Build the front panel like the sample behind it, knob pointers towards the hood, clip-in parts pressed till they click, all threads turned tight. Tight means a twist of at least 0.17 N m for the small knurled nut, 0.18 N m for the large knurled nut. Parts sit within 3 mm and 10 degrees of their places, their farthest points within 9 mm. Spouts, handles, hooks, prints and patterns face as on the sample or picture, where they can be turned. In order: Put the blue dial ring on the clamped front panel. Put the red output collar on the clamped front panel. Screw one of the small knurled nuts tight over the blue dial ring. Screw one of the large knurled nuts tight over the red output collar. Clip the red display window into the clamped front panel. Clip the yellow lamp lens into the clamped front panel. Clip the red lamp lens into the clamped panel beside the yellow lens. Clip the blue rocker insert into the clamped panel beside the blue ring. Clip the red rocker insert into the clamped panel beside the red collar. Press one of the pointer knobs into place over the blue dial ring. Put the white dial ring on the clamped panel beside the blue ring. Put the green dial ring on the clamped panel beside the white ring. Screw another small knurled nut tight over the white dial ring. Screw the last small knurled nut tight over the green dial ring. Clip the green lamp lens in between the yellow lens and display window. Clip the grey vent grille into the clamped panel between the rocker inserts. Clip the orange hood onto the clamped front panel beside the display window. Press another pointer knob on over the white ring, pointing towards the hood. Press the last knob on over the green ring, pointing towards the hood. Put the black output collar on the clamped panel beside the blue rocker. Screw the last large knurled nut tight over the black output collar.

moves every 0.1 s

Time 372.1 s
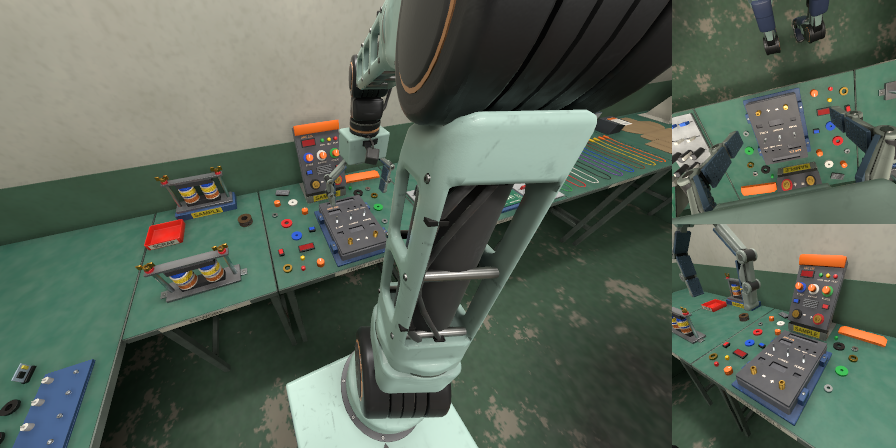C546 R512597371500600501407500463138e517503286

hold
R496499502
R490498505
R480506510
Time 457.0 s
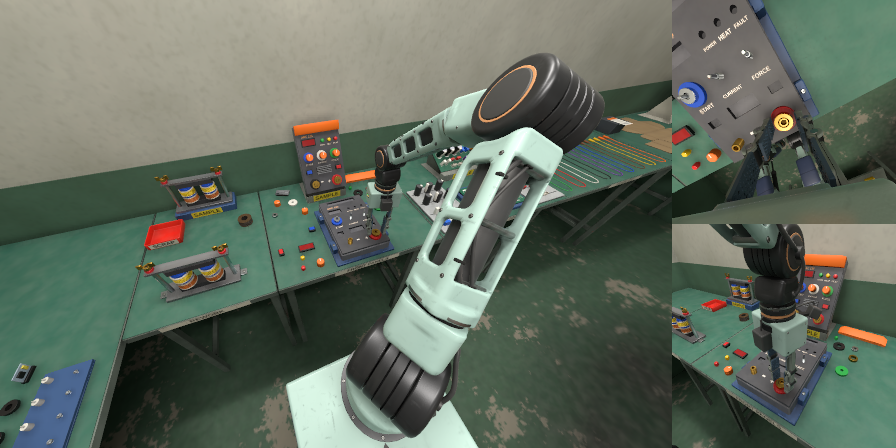C546 R533647388500600500600500507033e553526320

R500500499500523500500
R500500499500541500500
R500500499499550499500
R500500500499553499500
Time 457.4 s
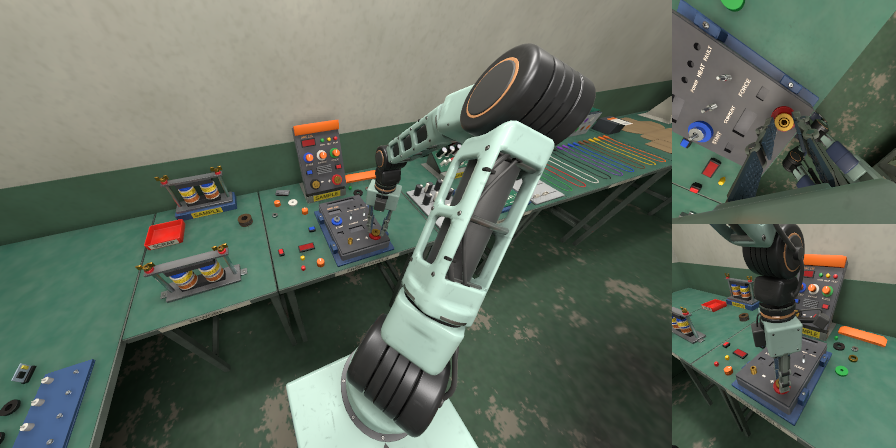C546 R533647388500600500589500455030e548523320

R500501499499554499500
R500501500499554499500
R500501500499555499500
R500501500499554499500
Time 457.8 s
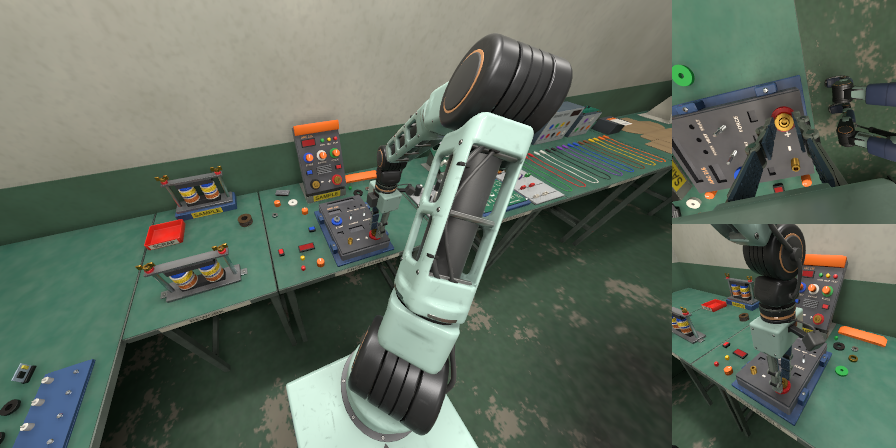C546 R533647388499600501527501404030e540521321

R500501500499555499500
R500501500498555499500
R500501500498554499500
R500501500499554499500
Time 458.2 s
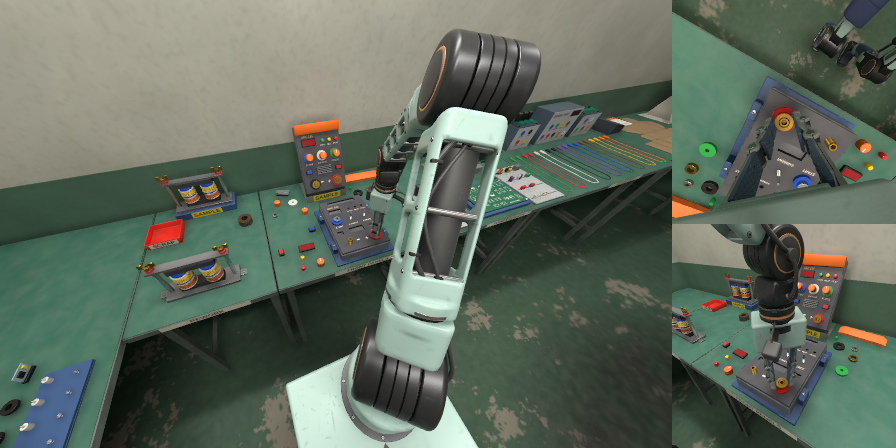C546 R533647388500600500447500415030e532519322

R500501501499554500500
R500501501499554500500
R500501501500555499500
R501501501500554499500e489500502
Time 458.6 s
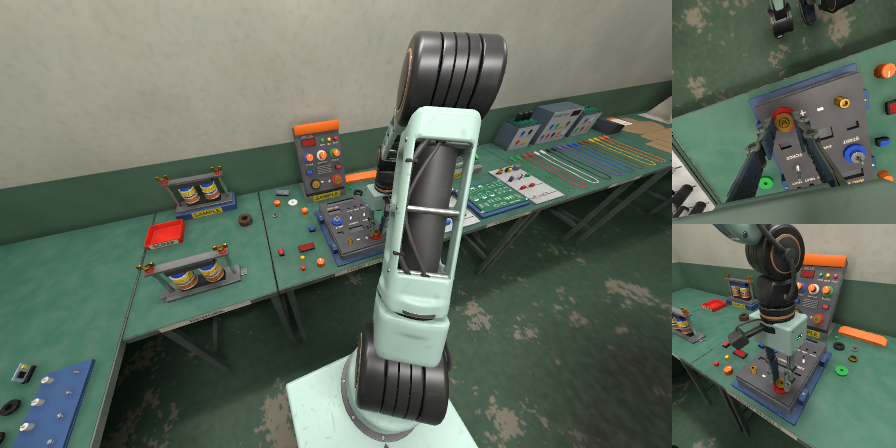C546 R533647388500600500402500482030e526519323

R501501501500554499500
R501501501500554499500
R501501501500554499500
R502501501499554498500
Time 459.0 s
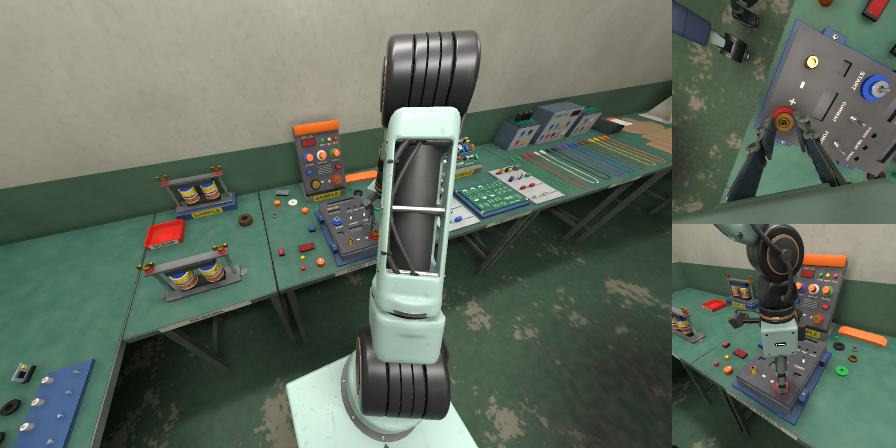C546 R533647388499600500421499561030e520519324

R502501501499554498500
R502501501499555498500
R502501500500555498500
R502501500499555498500
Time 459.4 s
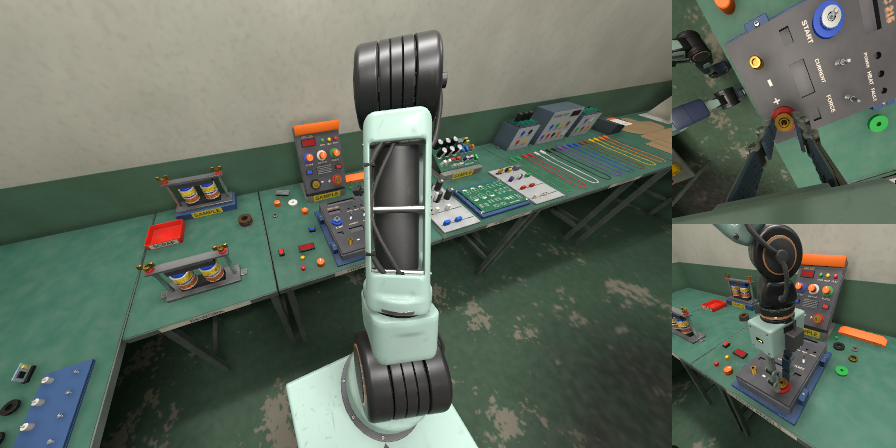C546 R533647388499600501491499600030e513520325

R503501500499554499500
R503501500499554499500
R503501500499554499500
R503501499499554498500
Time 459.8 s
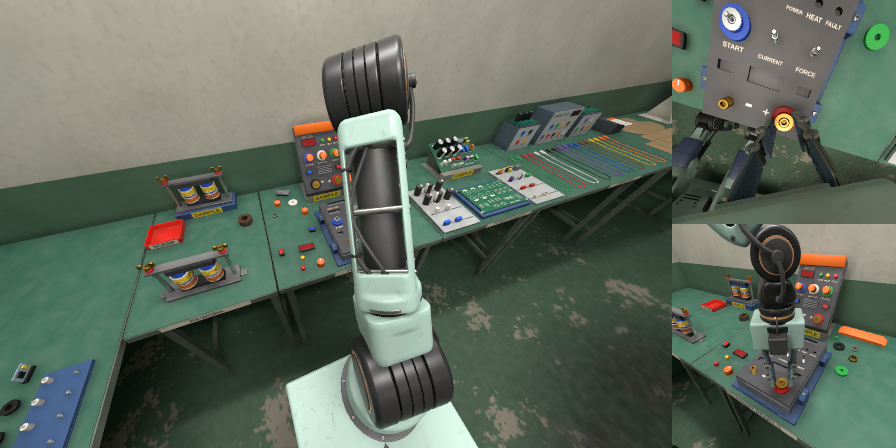C546 R533647388499600501568500573030e505522326

R503501499499554499500
R503501499499554499500
R503501499499552499500
R503501499499546499500
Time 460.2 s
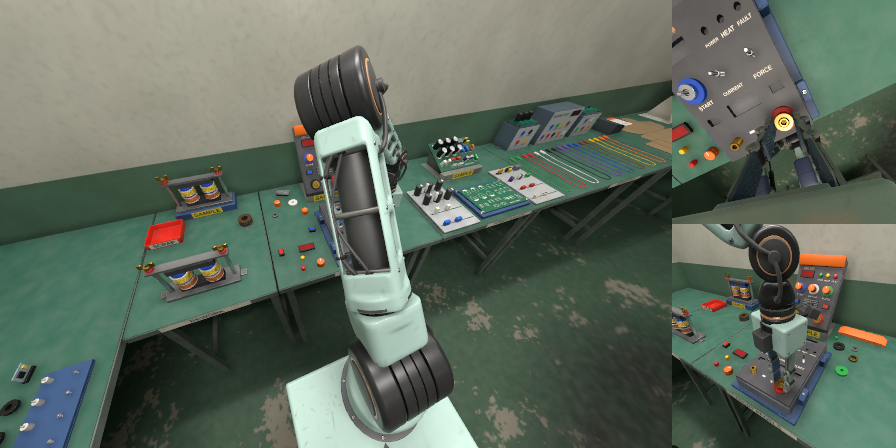C546 R533647388499600500600501502031e497525328

R502501500500530498500
hold
hold
hold
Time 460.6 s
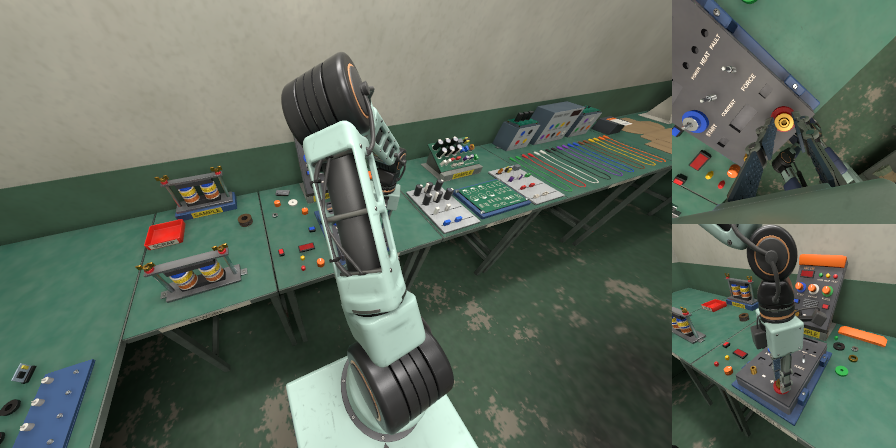C546 R533647388500600500597500478030e494527328

R502501499500507500500
R502501499500511500500
R502501499499508499500
R502501499499504499500
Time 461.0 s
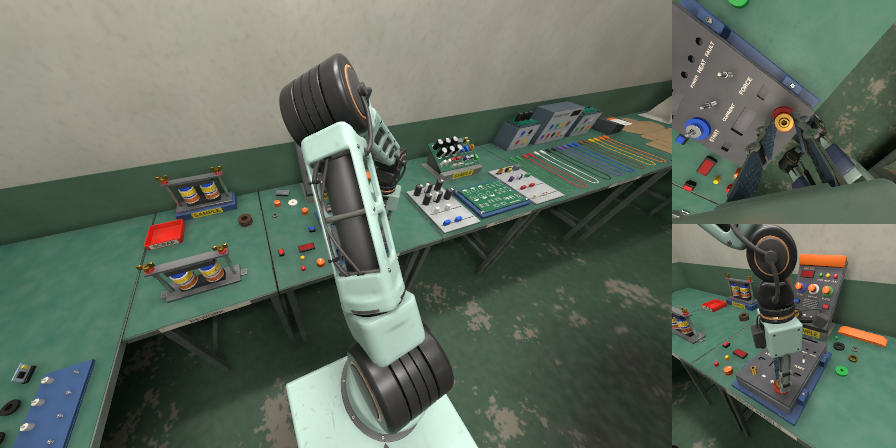C546 R533647388500600500595500469030e493527328

hold
hold
R502501499500501500510
R502500499
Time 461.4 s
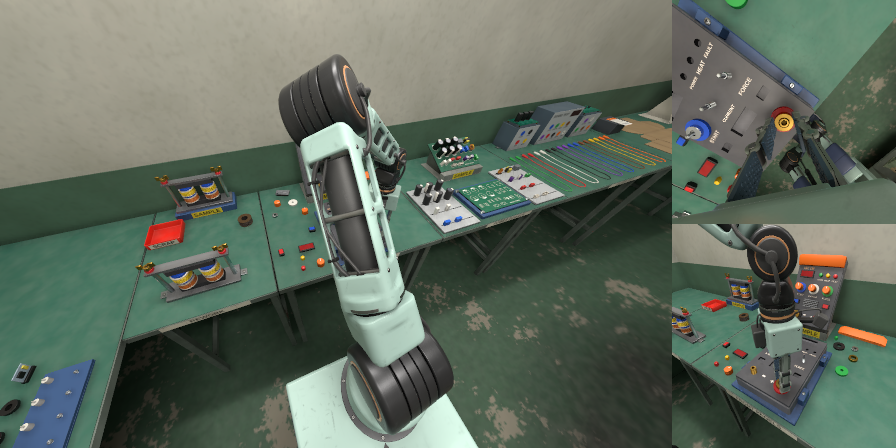C546 R533647388500600500595500468033e493527328

hold
hold
hold
hold
R500500500500478500500
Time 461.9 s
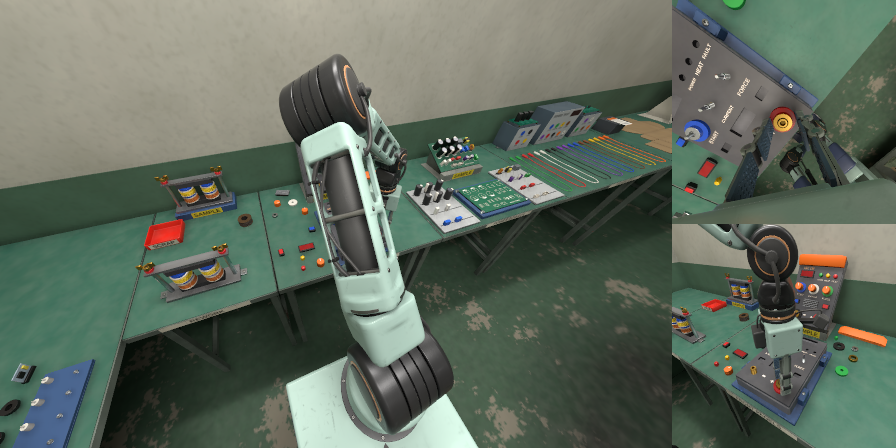C546 R533647388500600500594500467040e493527328

R500500500500456500500
R500500500500448500500
R500500500500447501500
R500500500500448501500
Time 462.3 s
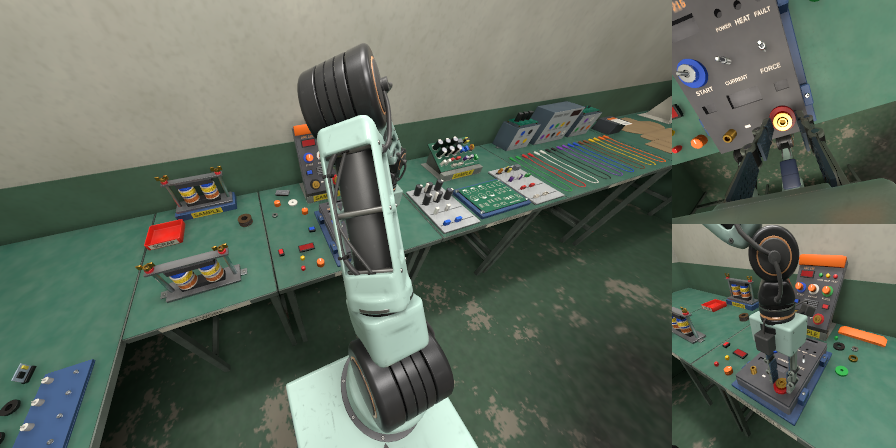C546 R533647388500600500592500539040e501524327

R500498500500452500500
R498492500500469500500
R494485500500487500500
R481485499500489500500
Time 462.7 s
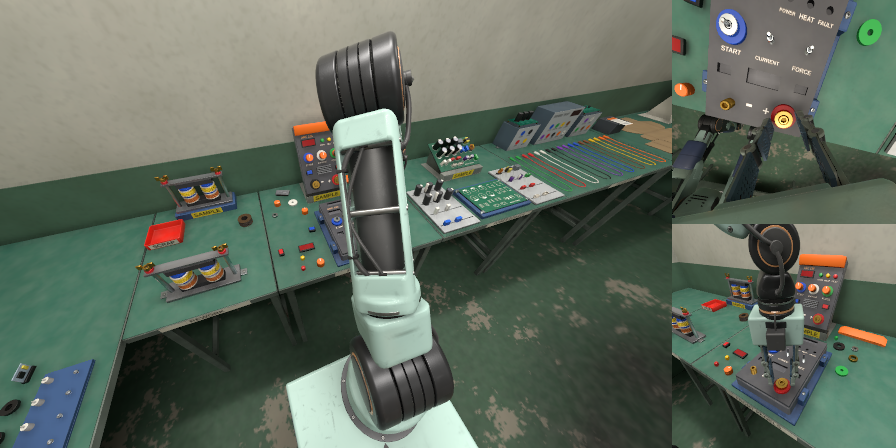C546 R532644388500600500563500578040e504521324

R466488498500485501500
R458493497499482500500
R457498497500482500503
R457502497500482500500
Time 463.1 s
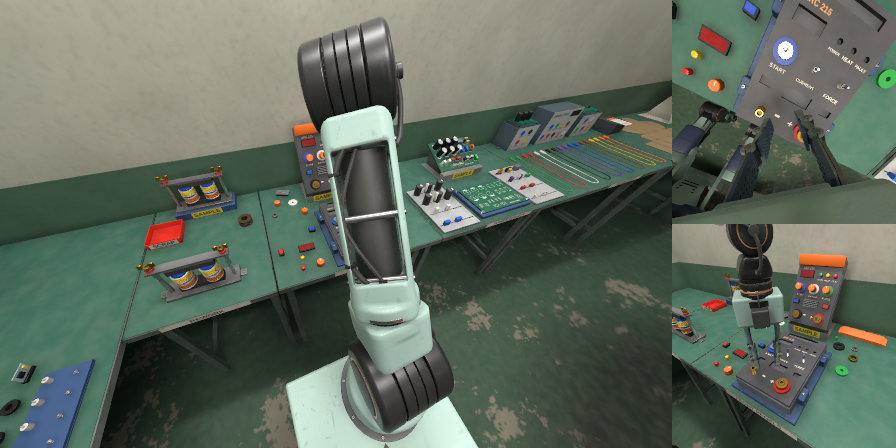C546 R515641387500600500541500591040e500518319

R456504497500481501500
R456506497500482501500
R457507497500482500500
R457508497500482500500
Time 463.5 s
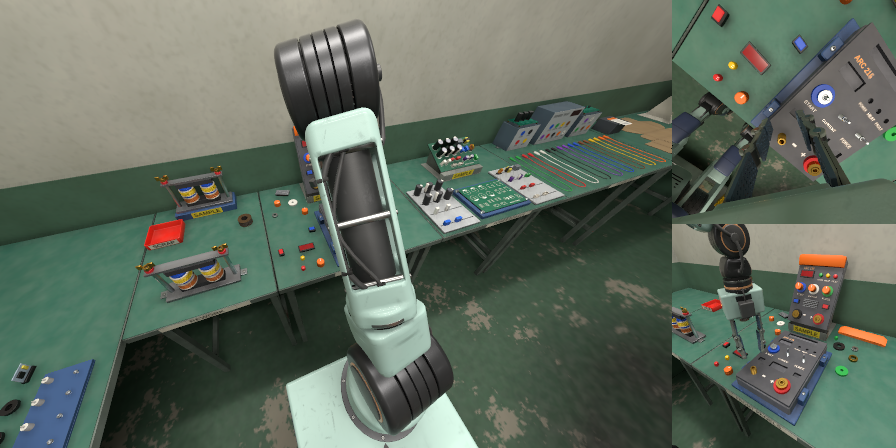C546 R498643385500600500517500599043e494518317

R457510497500481501500
R458512497500481501500
R460514497500482500500
R463517498500483500500
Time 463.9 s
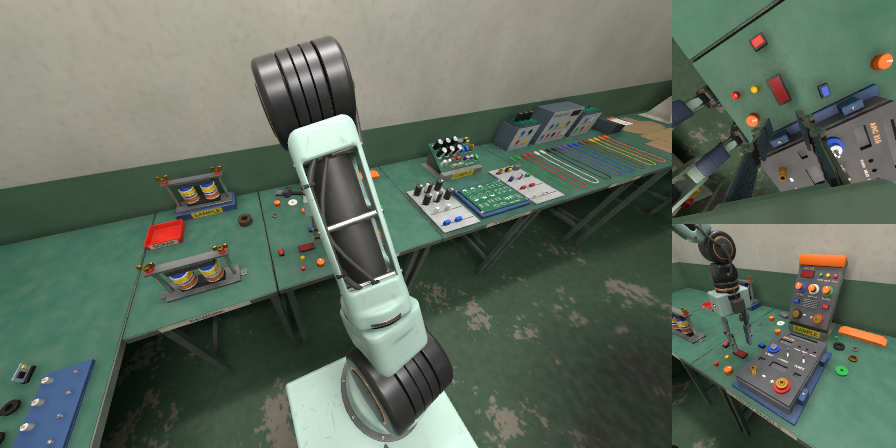C546 R477648384500600500485500599043e487522318

R470520498500485501500e492511510
R482518499500490501500
R493513499500495501500
hold
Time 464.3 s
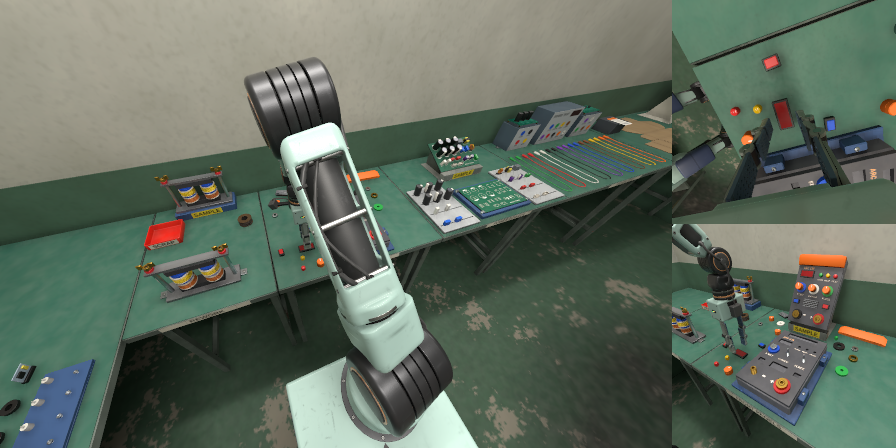C546 R468656384500600500469500595043e484526322

R501502500
R500500500500500500500
R500500500
hold
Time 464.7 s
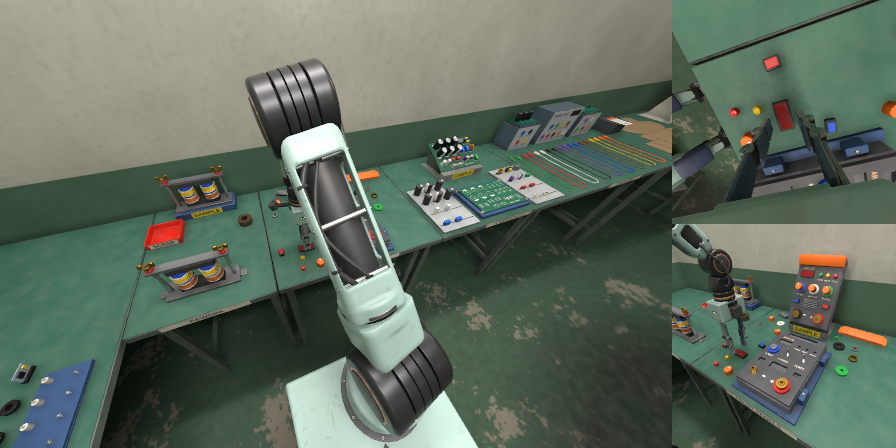C546 R468656384500600500469500595043e484526322

hold
R500507500
R500514499
R500516499
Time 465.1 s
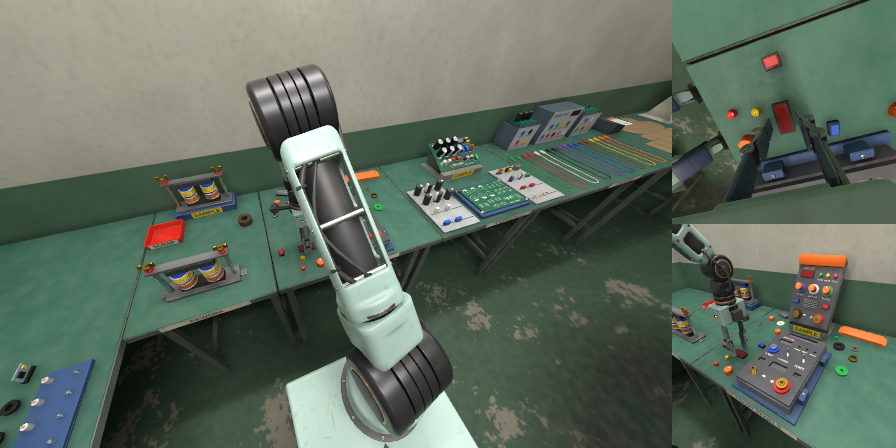C546 R468660383500600500469500595043e484527324

R500512499
R500506500
R500502500
hold
R500500500
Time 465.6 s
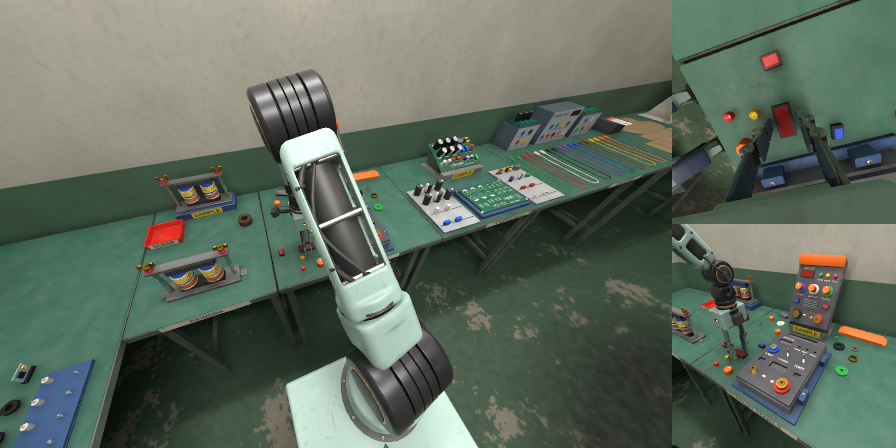C546 R468662383500600500469500595043e483529325

R500500501500500500470
hold
R500500500
hold
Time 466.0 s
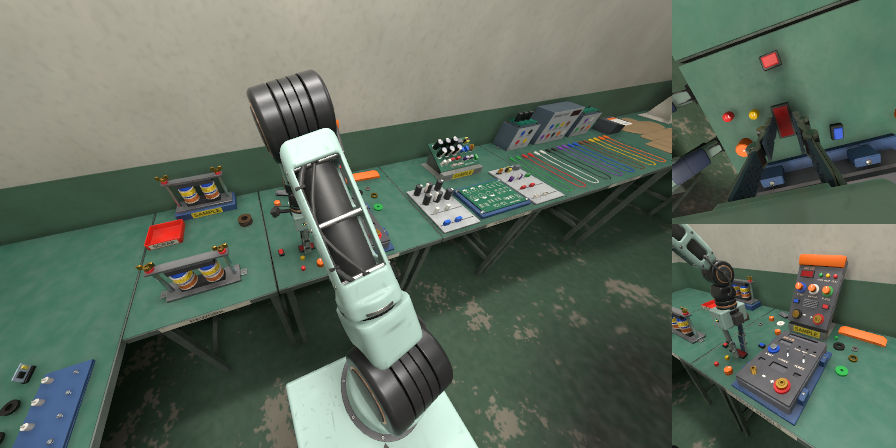C546 R468662383500600500469500595029e483529325

hold
hold
R500498500
R499492501
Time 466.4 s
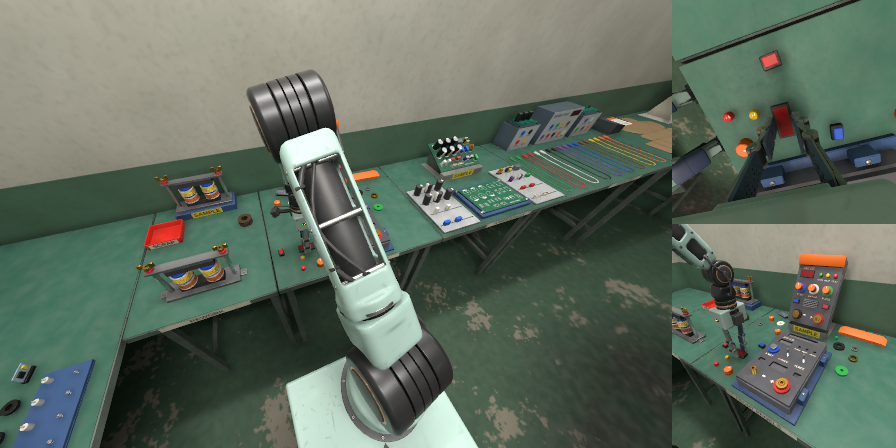C546 R468662383500600500469500595028e483529325

R499485505
R500477517
R503472530500499500500
R511472538
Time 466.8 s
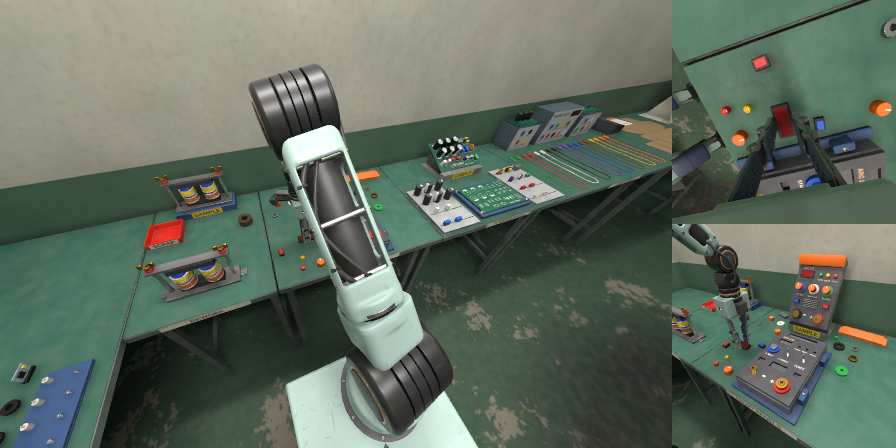C546 R469653391500600500468500595028e485528325

R519476541500499500500
R525480541
R528484539500499500500
R531488538
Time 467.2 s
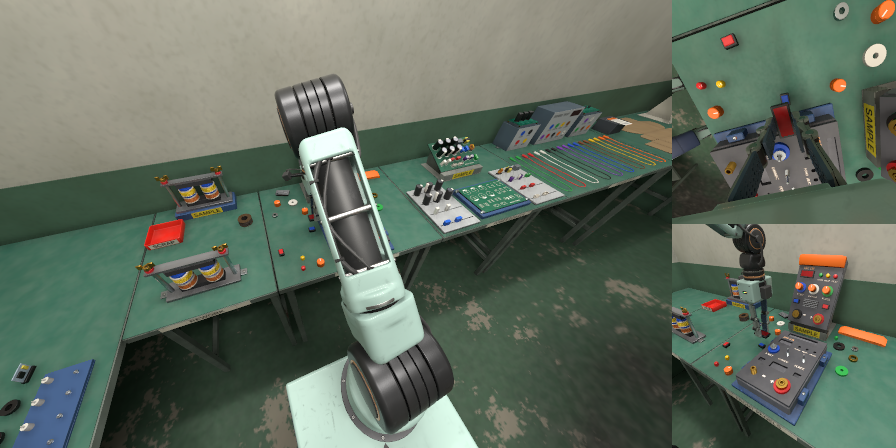C546 R479643408500600499467501594028e490532332

R533492535501499501500
R533500526
R530507515
R519511506
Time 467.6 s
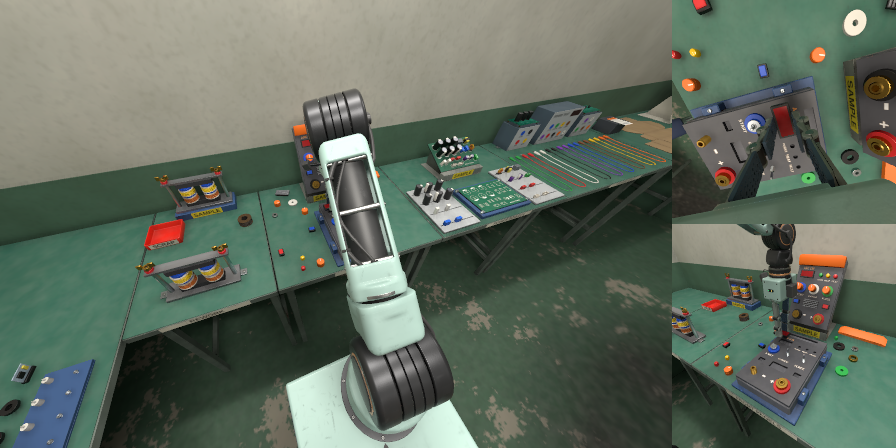C546 R493643420499600500466500594028e497538340

R508510501
R502506500500499499500
hold
R500500500
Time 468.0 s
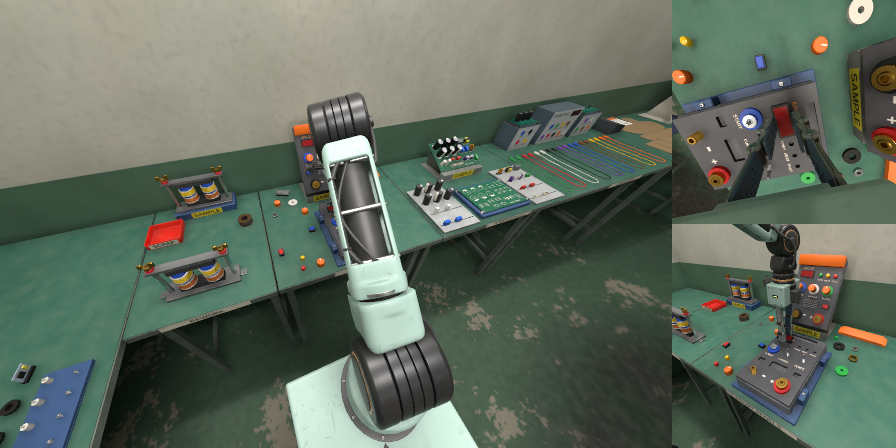C546 R495645420500600500465500594028e498539341

hold
hold
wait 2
R500502500
R500505500500501500500
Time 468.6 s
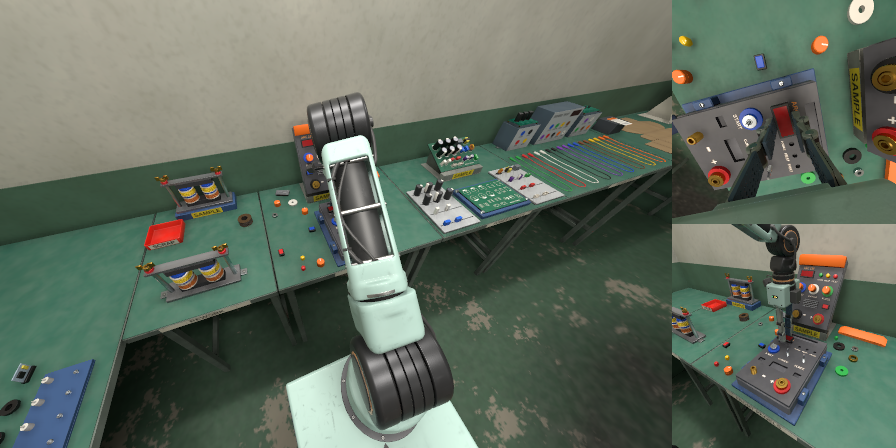C546 R495646420500600500465500594028e498539341

R500507500
R500508500
R500510500
R500511500
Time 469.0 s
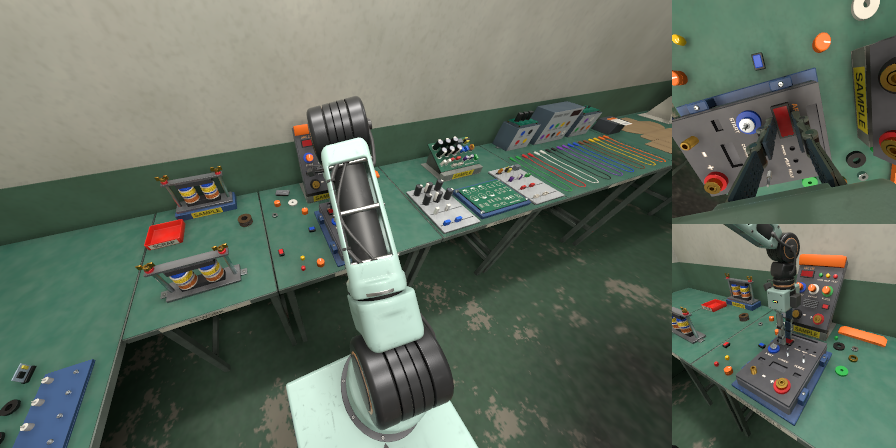C546 R495649420500600500466500594028e498541342

R500512500
R500517500
R500518500
R500519500
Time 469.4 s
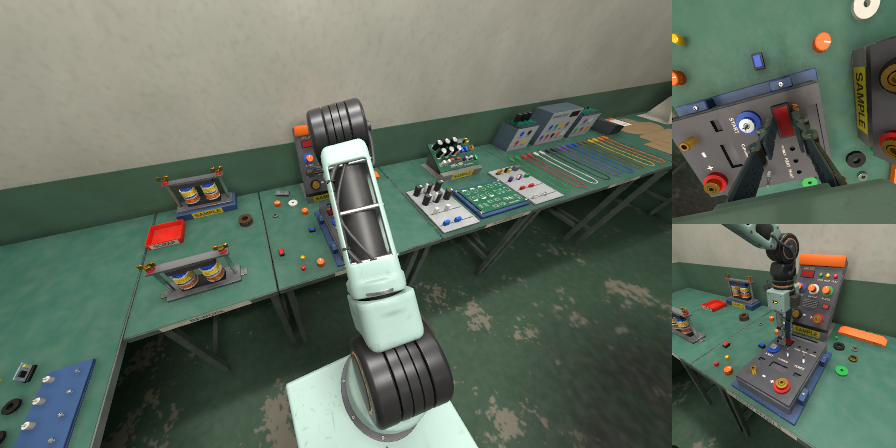C546 R495650421500600500466500594028e497542344

R500520500
R500521500
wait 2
R500513500
R500505500
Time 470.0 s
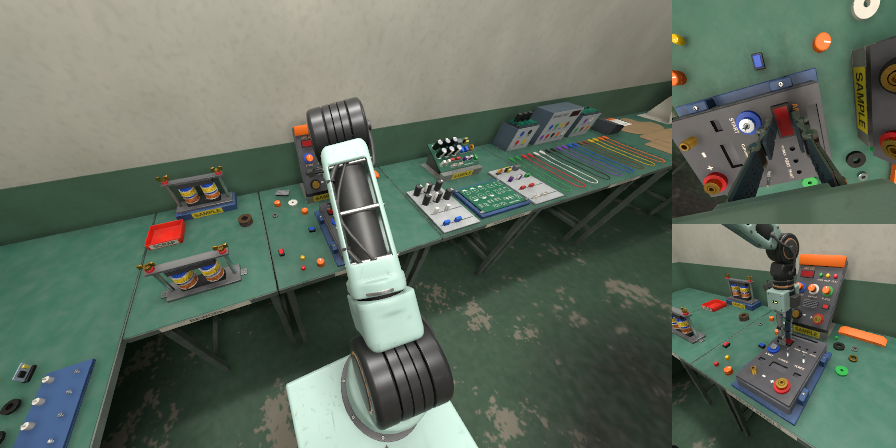C546 R495649421500600500466500594028e498541343

R500502500
R500500500
R500499500
R500498500
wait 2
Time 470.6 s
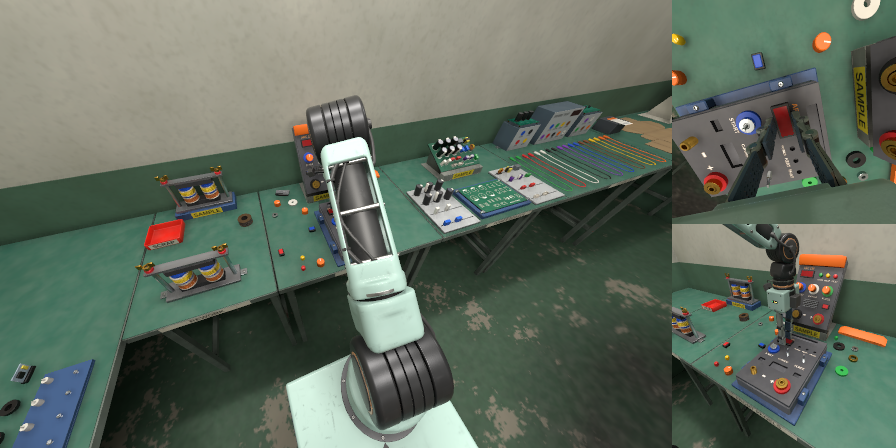C546 R495649420500600500466500594028e498541341

R500498500500500500510
hold
hold
hold
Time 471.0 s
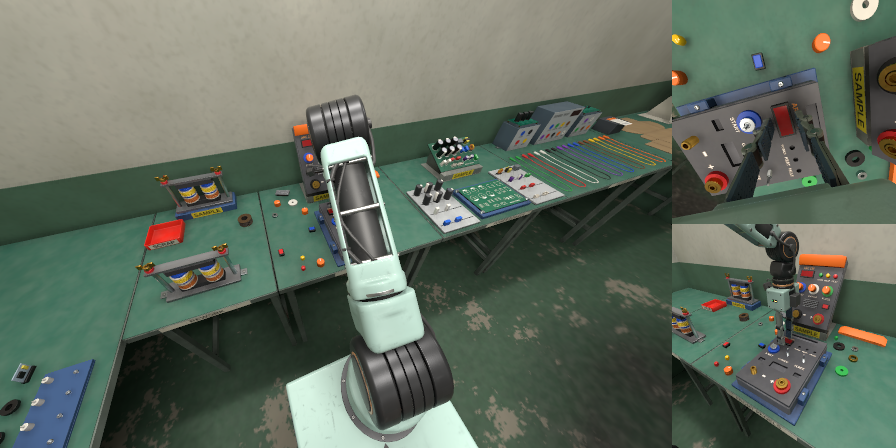C546 R495649420500600500466500594039e498540341

hold
hold
R500493500500499500500
R499485498500497500500
R494479491500491500500
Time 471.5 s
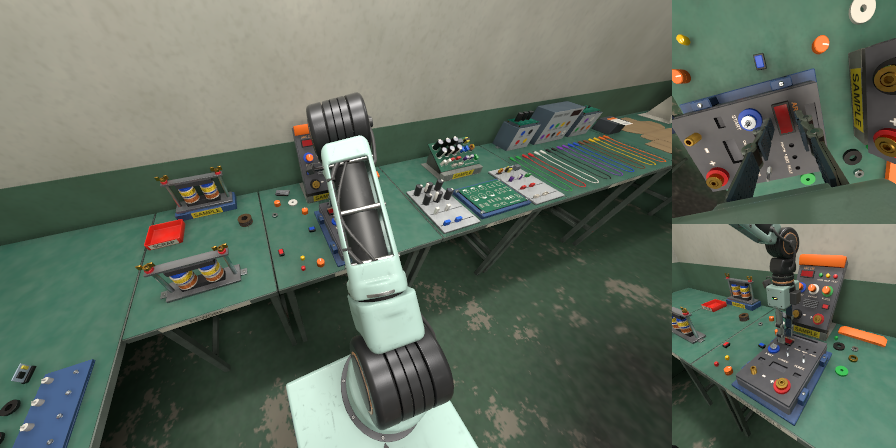C546 R495646420500600501464500593039e498539340

R489479482499485500500
R485484475500483500500
R483492471500483500491
R481498469499483500500
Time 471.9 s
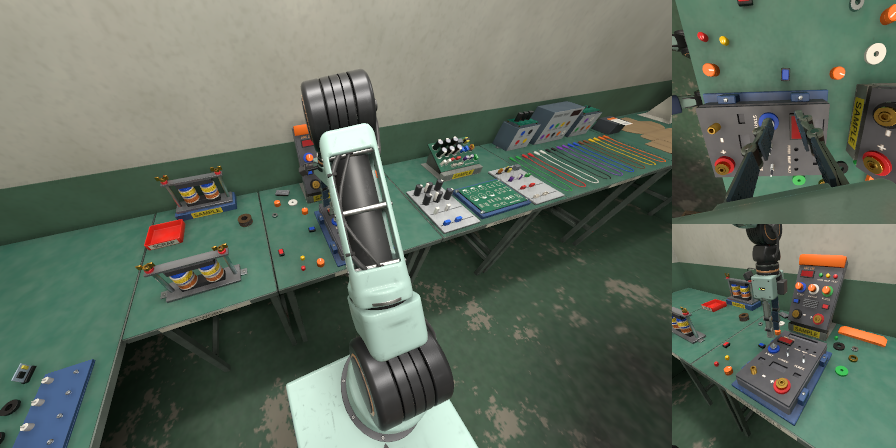C546 R489639410500600501443499582037e497529332

R482501469499482500500
R482503469499482500500
R483505470500483500500
R481508470500483501500
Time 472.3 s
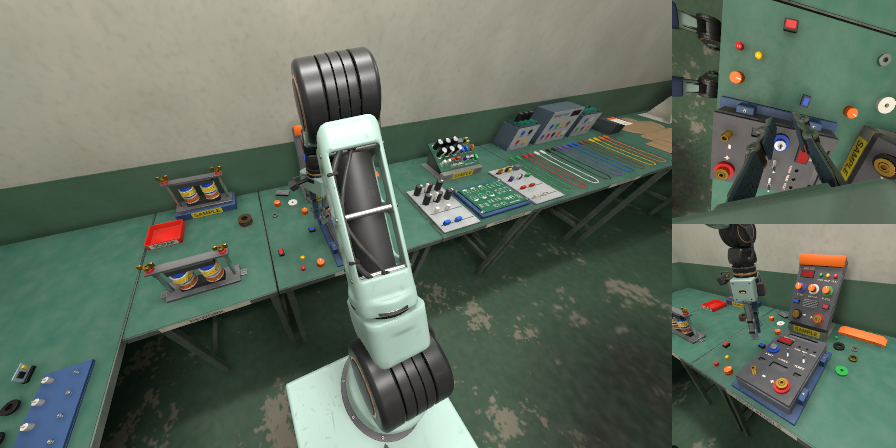C546 R481640396500600501423500563030e496522324

R482509470499483500500
R482510470499483500500
R483512470499483500500
R484513472500483500500
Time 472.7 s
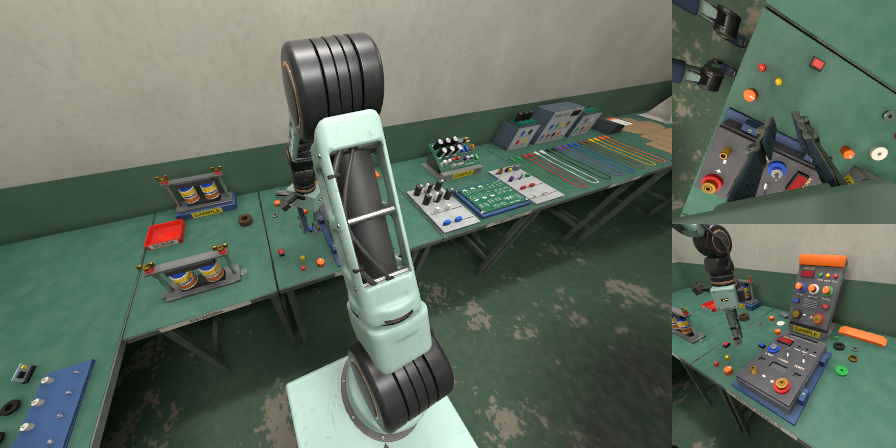C546 R473645383500600500409500541030e495519319

R484516473500483500500
R486518476499484500500
R489520481499486501500
R493517489500491501500
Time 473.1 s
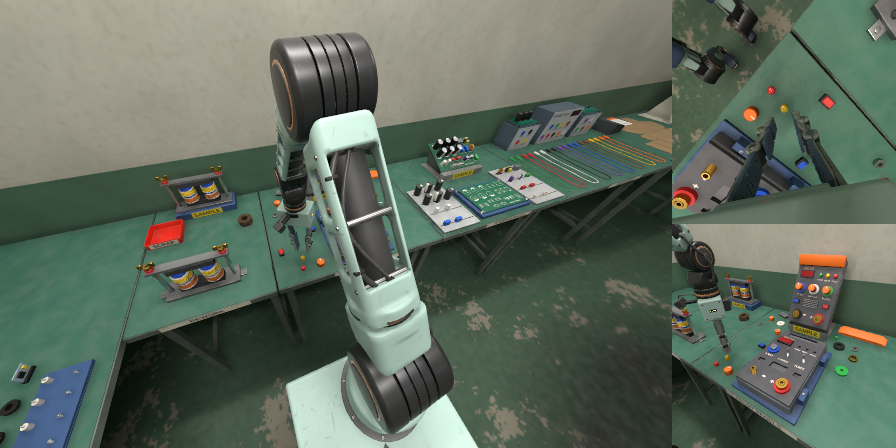C546 R467653372500600500402500517030e493519318

R497512495500495500500
R499506498
R500502500
hold
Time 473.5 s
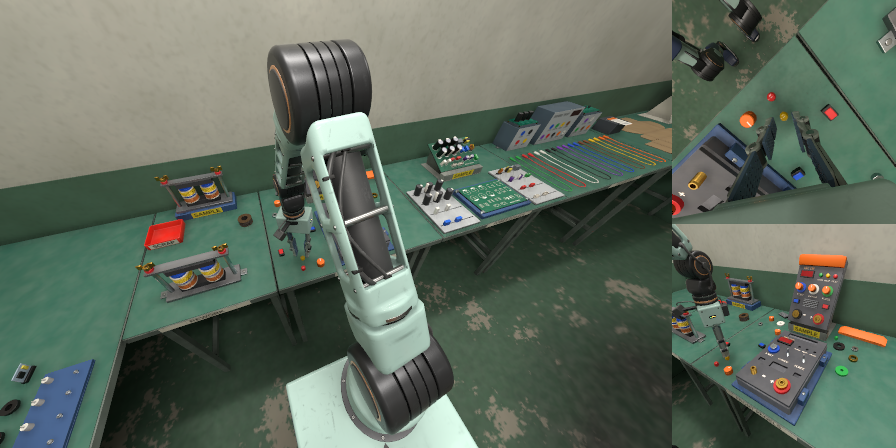C546 R466656371500600500401500513030e492521319

hold
hold
R501507500
R501514500
R500516500
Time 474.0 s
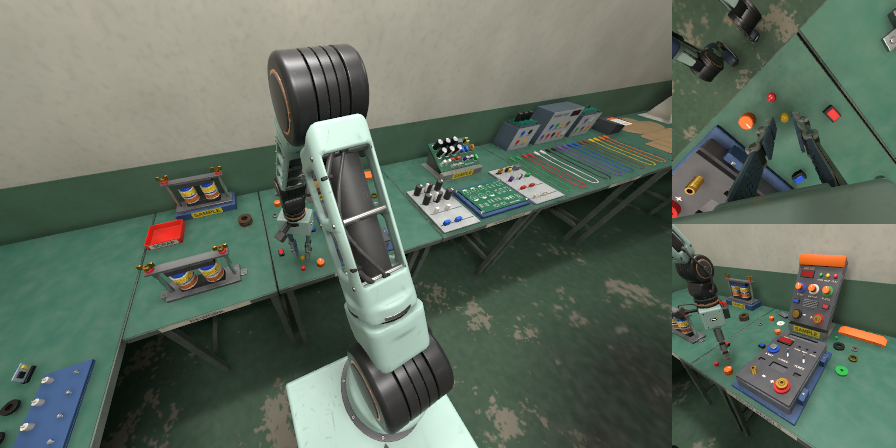C546 R466659371500600500401500513030e491522321

R500512500
R500507500
hold
hold
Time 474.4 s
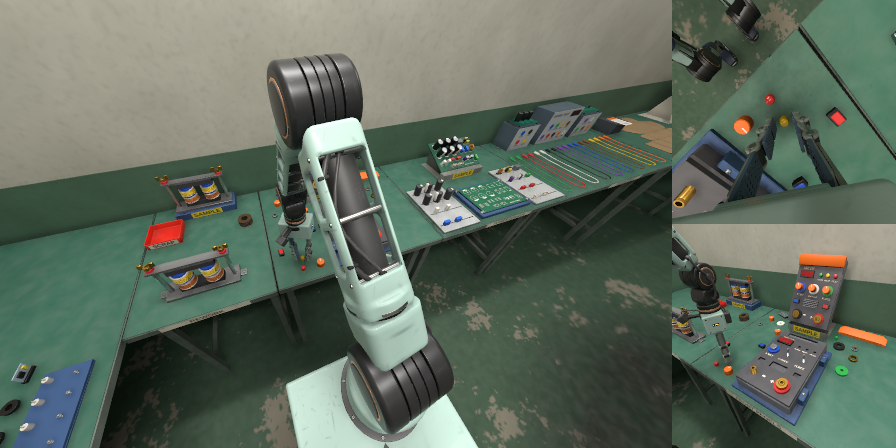C546 R466663371500600500401500513029e490524323

hold
R500500500500500500470
hold
hold
hold
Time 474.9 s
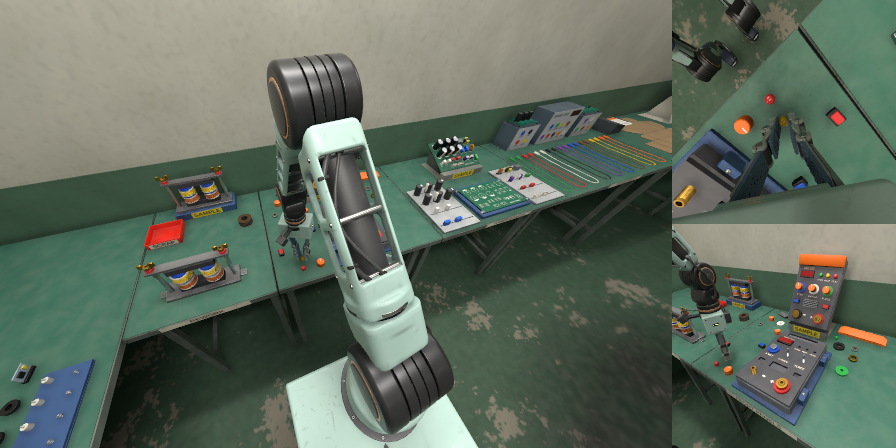C546 R466663371500600500401500513015e490524323

hold
hold
R500496500
R501489501
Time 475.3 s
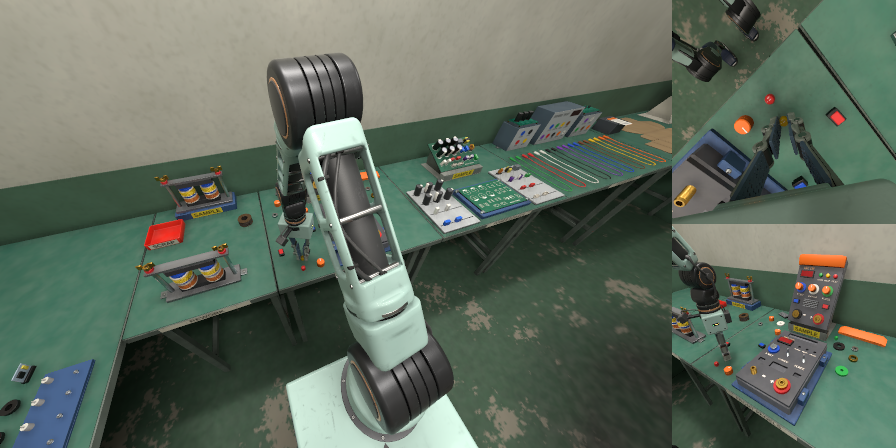C546 R466662371500600500401500513014e490523323

R506481507
R515474517
R522472526
R526474531500499500500
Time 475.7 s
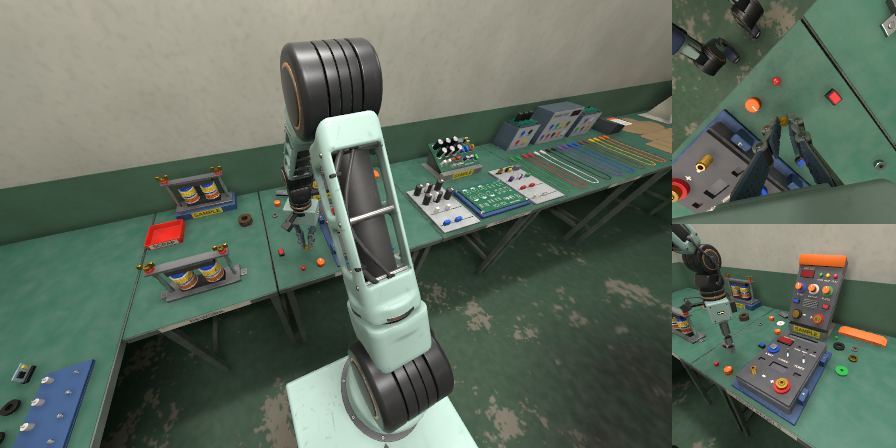C546 R472652378500600500401500513014e496520321

R529476534500499500500
R530479534500499500500
R531482535
R531484536
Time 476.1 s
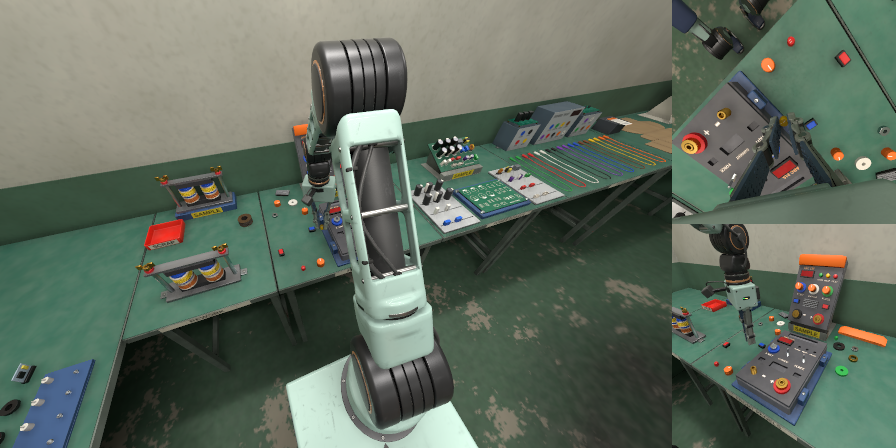C546 R486642393500600500401500512014e503521324

R531486535500499500500
R532487537
R532490537
R532493537
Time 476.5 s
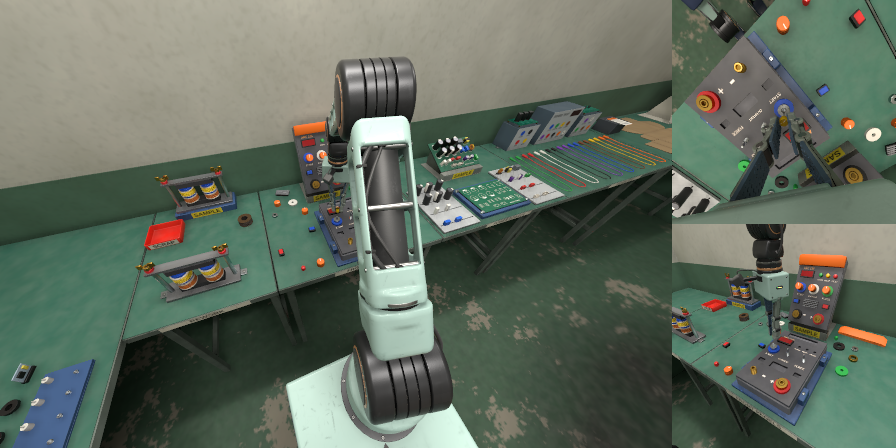C546 R498636407500600499401500511014e509527332

R533498537501499500500
R533505537
R527514531
R518523521
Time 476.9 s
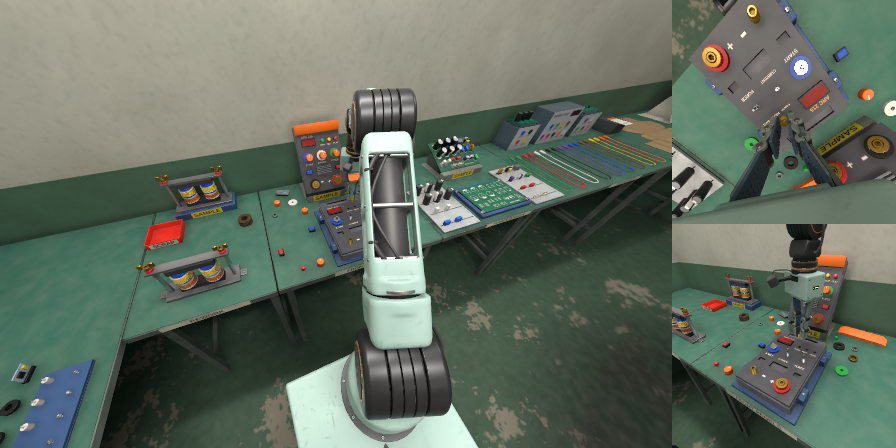C546 R514638424500600499400500510014e515538342

R510523512
R504517505
R501510501
hold
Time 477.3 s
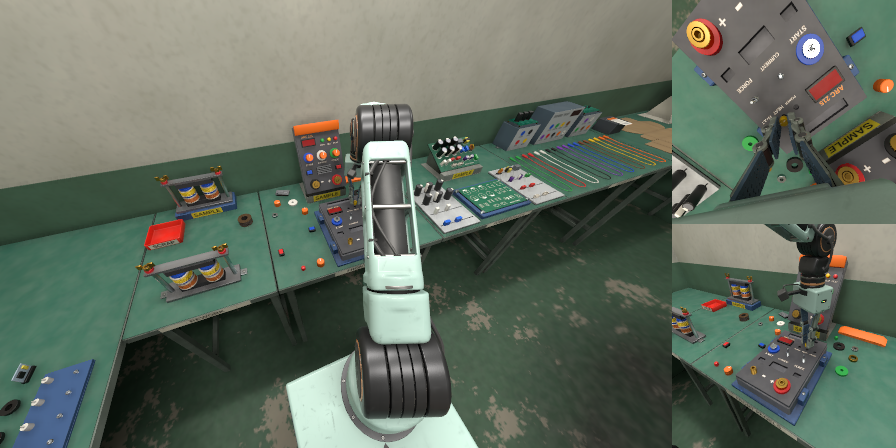C546 R517645428500600500400500510014e516543346

R500501500
hold
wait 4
R500502500
R500504500
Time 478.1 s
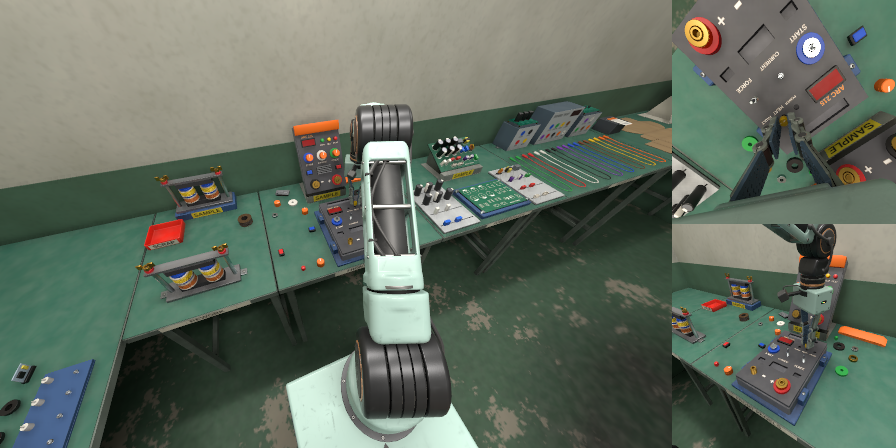C546 R517646428500600500400500510014e516544346

R500507500
R500508500
R500510500
R500510500
